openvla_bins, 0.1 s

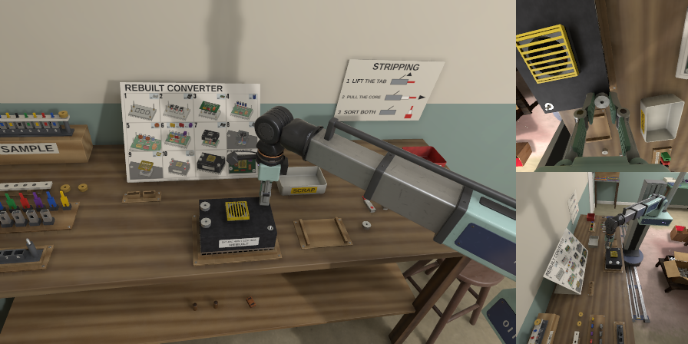R 17 64 933, -9 75 65, -1 -65 76, 23. Base. Camera 753, 9 -76 -64

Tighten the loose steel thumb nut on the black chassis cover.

128 128 128 128 128 128 102 128 128 128
